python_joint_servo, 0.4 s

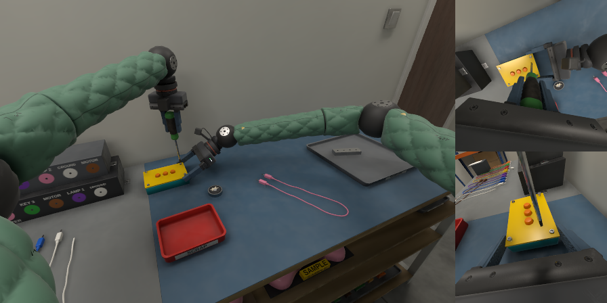R joints 94 34 -102 86 -33 33 -63, 911 25 33, 14 87 -47, 99 -16 -1, 100. L joints 105 20 -92 70 102 -97 9, 927 29 198, 0 1 -100, -67 -74 -1, 29. Torso joints 455. Base. Camera 267 210 487, 74 -44 -51, -53 -85 -4
right.servo_j([1.632, 0.600, -1.784, 1.508, -0.582, 0.574, -1.104])
right.gripper.move(0.100)
left.servo_j([1.840, 0.343, -1.609, 1.223, 1.777, -1.699, 0.156])
left.gripper.move(0.029)
torso.move(0.455)
base.move(0.000, 0.000, 0.000)

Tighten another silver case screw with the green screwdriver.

right.servo_j([1.631, 0.598, -1.784, 1.506, -0.582, 0.578, -1.106])
right.gripper.move(0.088)
left.servo_j([1.876, 0.380, -1.654, 1.322, 1.832, -1.670, 1.041])
left.gripper.move(0.010)
